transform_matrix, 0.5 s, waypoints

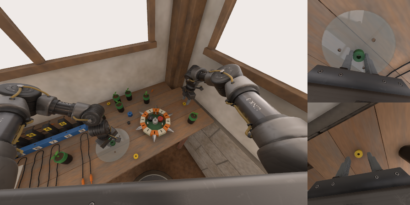R 669 -294 880, 0 0 -100, -97 -24 0, 50. L 365 252 851, 0 0 -100, -80 60 0, 32. Base. Head -3 50. Camera 127 -3 1522, 64 -3 -77, -5 -100 0
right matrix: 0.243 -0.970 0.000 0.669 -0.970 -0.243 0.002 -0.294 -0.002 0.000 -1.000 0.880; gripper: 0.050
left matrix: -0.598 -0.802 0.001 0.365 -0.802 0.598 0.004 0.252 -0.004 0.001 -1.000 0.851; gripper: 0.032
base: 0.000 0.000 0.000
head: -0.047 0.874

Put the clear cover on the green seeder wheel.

right matrix: 0.243 -0.970 0.000 0.669 -0.970 -0.243 0.003 -0.294 -0.003 0.000 -1.000 0.880
left matrix: -0.483 -0.876 0.003 0.374 -0.876 0.483 0.001 0.233 -0.002 -0.002 -1.000 0.950; gripper: 0.000
head: -0.046 0.873
